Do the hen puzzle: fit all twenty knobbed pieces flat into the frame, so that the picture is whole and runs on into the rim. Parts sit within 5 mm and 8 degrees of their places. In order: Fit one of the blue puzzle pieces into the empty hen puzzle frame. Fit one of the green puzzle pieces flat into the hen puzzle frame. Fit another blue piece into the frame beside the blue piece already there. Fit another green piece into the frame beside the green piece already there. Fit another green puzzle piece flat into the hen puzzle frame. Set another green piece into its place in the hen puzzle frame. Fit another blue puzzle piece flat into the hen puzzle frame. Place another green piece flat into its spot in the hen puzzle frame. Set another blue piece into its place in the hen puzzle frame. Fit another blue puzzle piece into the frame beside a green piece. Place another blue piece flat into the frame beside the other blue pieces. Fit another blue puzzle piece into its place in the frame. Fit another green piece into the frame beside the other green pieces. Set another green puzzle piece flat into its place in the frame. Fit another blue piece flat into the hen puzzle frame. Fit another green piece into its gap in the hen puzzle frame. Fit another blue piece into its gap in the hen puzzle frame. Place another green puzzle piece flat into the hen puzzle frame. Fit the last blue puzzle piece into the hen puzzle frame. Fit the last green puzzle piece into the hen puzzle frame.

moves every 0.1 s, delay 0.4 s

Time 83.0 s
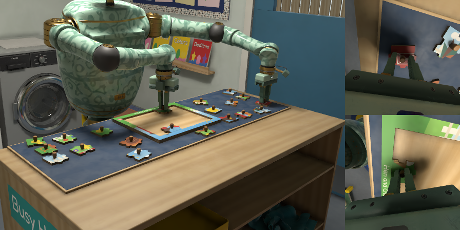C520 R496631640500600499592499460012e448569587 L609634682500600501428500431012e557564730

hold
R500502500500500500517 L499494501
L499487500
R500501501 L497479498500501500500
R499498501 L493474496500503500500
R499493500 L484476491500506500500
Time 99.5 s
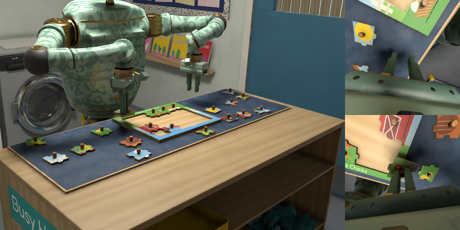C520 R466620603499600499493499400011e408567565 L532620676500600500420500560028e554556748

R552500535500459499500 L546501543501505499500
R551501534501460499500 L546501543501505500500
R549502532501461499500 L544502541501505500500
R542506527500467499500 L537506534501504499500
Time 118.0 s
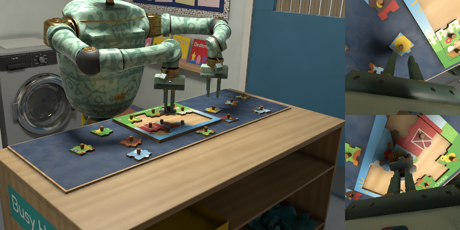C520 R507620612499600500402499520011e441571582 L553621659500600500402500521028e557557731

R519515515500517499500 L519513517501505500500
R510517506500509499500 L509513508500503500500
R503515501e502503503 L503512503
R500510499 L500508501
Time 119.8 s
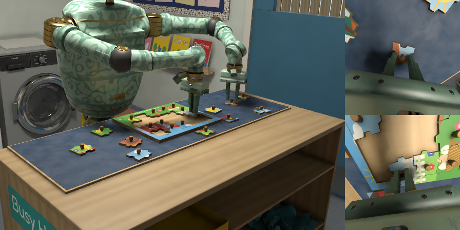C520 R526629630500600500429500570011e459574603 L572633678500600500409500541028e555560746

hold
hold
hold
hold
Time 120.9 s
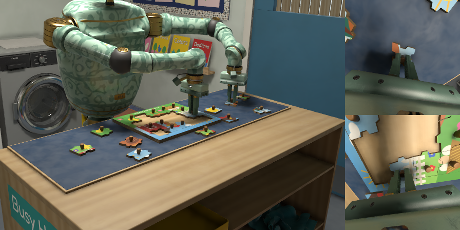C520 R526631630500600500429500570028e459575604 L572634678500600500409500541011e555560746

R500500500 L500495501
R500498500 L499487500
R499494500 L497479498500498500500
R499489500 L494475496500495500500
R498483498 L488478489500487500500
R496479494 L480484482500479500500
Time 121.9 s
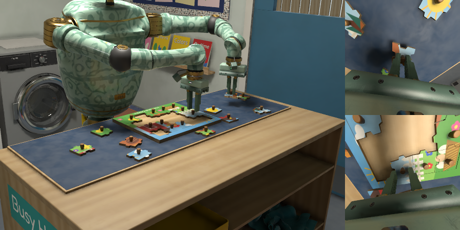C520 R526625629500600500429500570028e458570601 L568622675500600500404500527011e555557744

R468500445 L461501463500457500500
R468501443500499501500 L461501464499457500500
R468501443 L461501464499457500500
R467501443500499500500 L461501464499457500500
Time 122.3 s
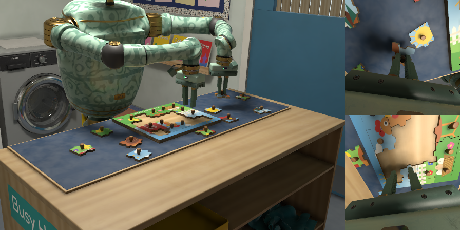C520 R519619615501600500428501569028e448568588 L554621660500600501404501473011e557559730

R467501443 L461501464500457500500
R467501443 L461501464500457500500
R468501443499499500500 L461501465499457500500
R468501444 L461501465499457500500
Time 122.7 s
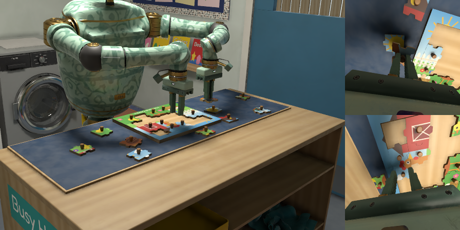C520 R506619590500600500427500569028e432566575 L538621644501600501439501421011e556564711

R468501444 L462502465499458500500
R469501447 L464503467500460500500
R474505456500499501500 L470506472500466500500
R481509466 L477511479499474499500e480506477
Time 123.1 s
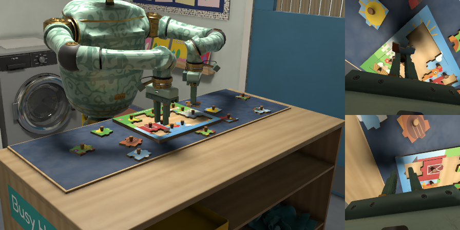C520 R494619567501600500427500568028e422565569 L524621629500600501491501400011e551568696

R488512479499500500500 L486515487499484499500e487506487
R494513490 L493516494499492500500e493508495
R498511497 L497514498
R500509500 L499510500
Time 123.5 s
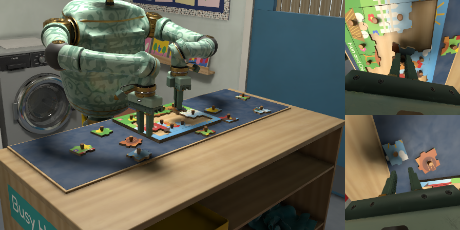C520 R482621542500600501426500567028e413564566 L508623613500600502552501414011e538574677

L500506501500500500500
hold
hold
hold
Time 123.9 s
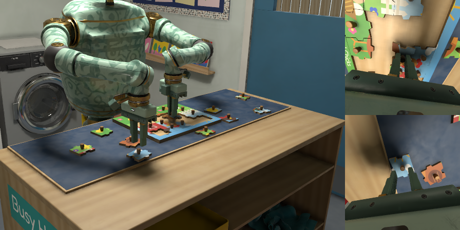C520 R480625538501600500426500567028e413566566 L505629610501600501561500421011e536577675

R500506501 L500501500
R500511501 L501502500
R500514501 L500504500
R500513501 L500505501
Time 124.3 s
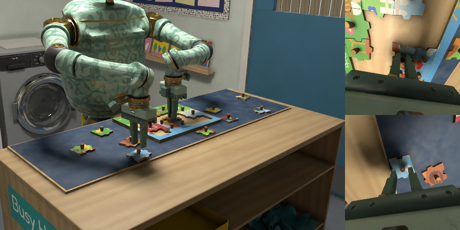C520 R480626538500600500426500567028e413566566 L505630611501600501561500421011e536577675

R499510500 L500505501
R499506500500500500472 L500505501
R500504501 L500505500
R500502501 L500504500
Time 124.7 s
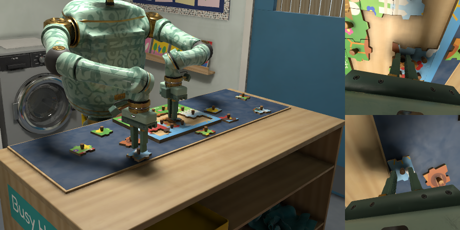C520 R480631538500600500426500567028e413569567 L505631610501600501561500421011e536578676

hold
hold
hold
hold
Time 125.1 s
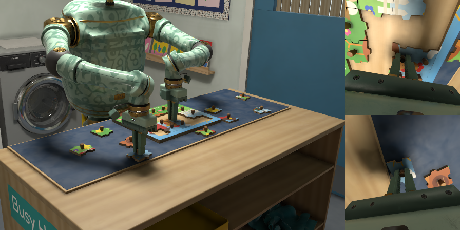C520 R480632538500600500426500567012e414570567 L506632610501600501561500421011e535579676

R500495501 L500501500500500500517
R500488501
R501479501500498500500 L499500501
R502474504500495500500 L499498501
R506477510500489500500 L500494501
R511483516500481500500 L500490501
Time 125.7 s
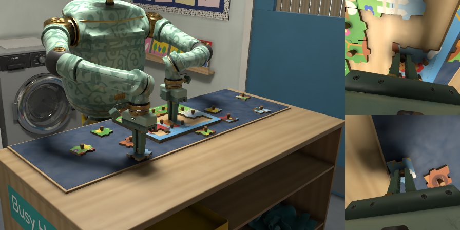C520 R480630538500600500426500567012e413568567 L506632610501600501561500421028e535579676

R516491523500473500500 L502484503
R519498529500467500500 L505479506
R521500531500464500500 L514481515
R522501532500462500500 L524486525
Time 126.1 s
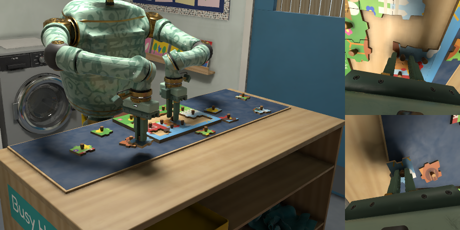C520 R482620542501600500416501554012e414563566 L506630611501600501561500421028e536577676

R522501532500462500500 L535493536
R522500532500462500500 L542499544
R521500532500462500500 L546501548
R521501533500462500500 L547501550
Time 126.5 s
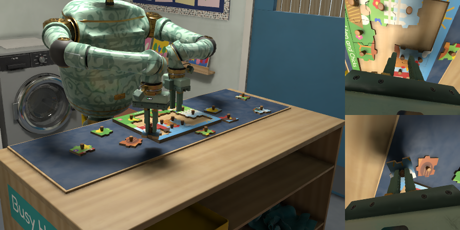C520 R490619555500600500400500503012e419561568 L511621617501600500561500421028e542572682

R521501532500462500500 L548501550
R522500532501463499500 L548502550
R522500532501463499500 L548502550
R521501532500462500500 L548501550
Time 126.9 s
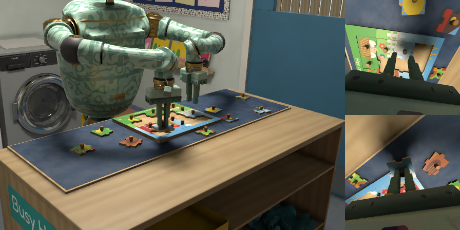C520 R499620569500600500414499448012e427559571 L530621637501600500561500421028e553571705

R521501532500462500500 L548501549
R521501531500462500500 L548501549
R521500531500462499500 L548501549
R521500532500462499500 L547500549500499500500
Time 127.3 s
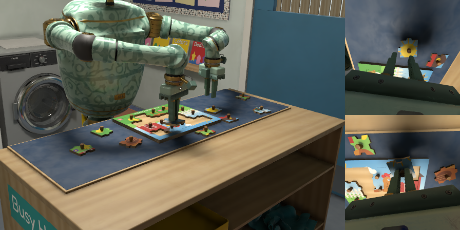C520 R507619581500600500449500414012e434558575 L547621657500600500561500421028e556569725

R521501531500463500500 L546500548
R520502529500465500500 L545502546
R517506525500470500500 L538506539
R513511519500477499500 L529509530
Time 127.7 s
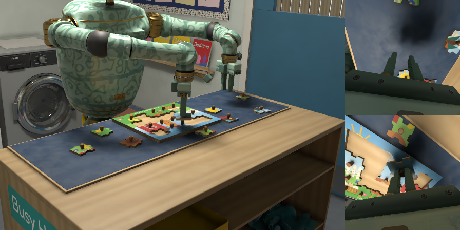C520 R517619597500600500512500401012e446556585 L570621682500600501561500421028e553564752

R507515512500485499500 L517512518
R503516506500493500500 L508513509
R501514502500498500500 L503512503
R500511501500499500500 L501509501
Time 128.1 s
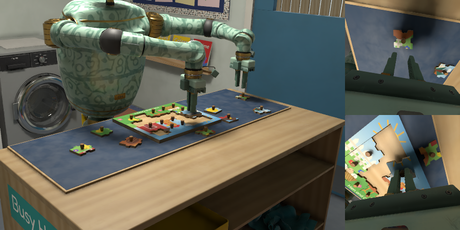C520 R523621608499600499551500414012e453556592 L585622698500600500561501421028e549563760

R499506500
hold
hold
L499501500
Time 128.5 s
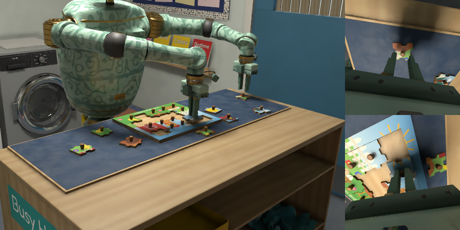C520 R525627610500600500559500420012e456559595 L588627702500600501561501421028e548563761

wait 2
R499502500 L499506500
R499504500 L499511500
R500505500 L499514500
R500505500 L500513500
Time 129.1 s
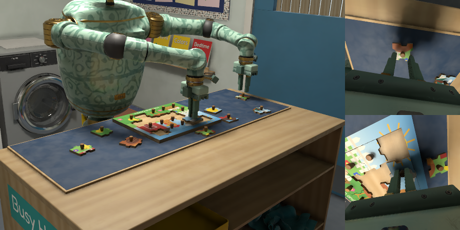C520 R525628610500600500560500420012e456560595 L588628702500600501561501421028e548564761

R499505501 L500510500
R499506500 L500507500500500500471
R500505500
R500504500
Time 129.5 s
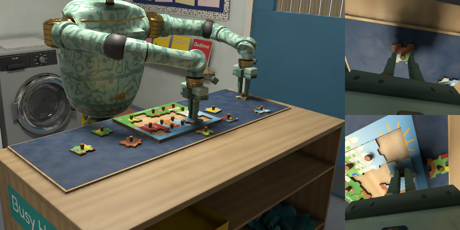C520 R525629610500600500560500420012e456561595 L588633702500600501561501421028e549565761

hold
hold
hold
hold
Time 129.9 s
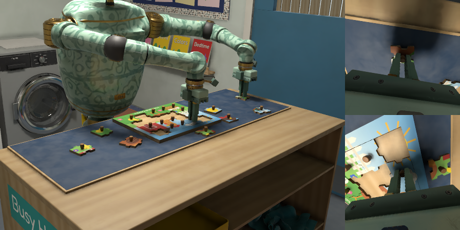C520 R525631610499600500560500420012e456562596 L588634702500600501561501421011e549566760

R500501500500501500517 L500494500
L499487500
R499500501 L497479499500502500500
R499498501 L495474497500505500500
R500494500 L488477491500512500500
R499489500 L480483485500521500500e502492497
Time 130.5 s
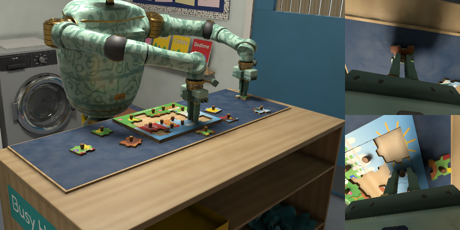C520 R525631610499600500559500419029e456562596 L588631702500600501561501421011e549565761

R497483499 L472492478501530500500
R493479496e493490491 L466498473501536500500
R484482489500499500500 L463501471500539500500
R473487482 L462501470500541500500
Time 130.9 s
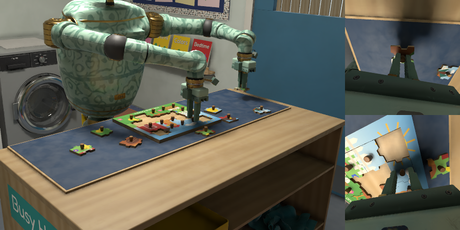C520 R525628610499600500559500419029e456560595 L583622698500600501546501411011e549562761

R461493475 L461501470500541500500
R453498470 L461501470500541501500
R448501467 L461501470500541501500
R447502466500499501500 L462501470500541500500
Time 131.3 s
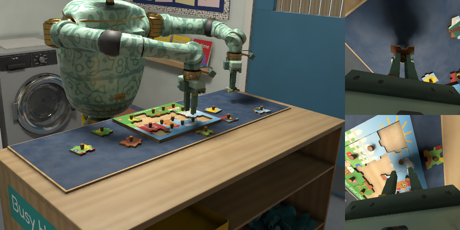C520 R519620605500600499560499420029e449555588 L569621685501600501490501401011e552562754

R446502465 L462500470500541500500
R446501465 L462500470500541500500
R446501465 L462501470500541501500
R446502465500499501500 L462501470500541501500
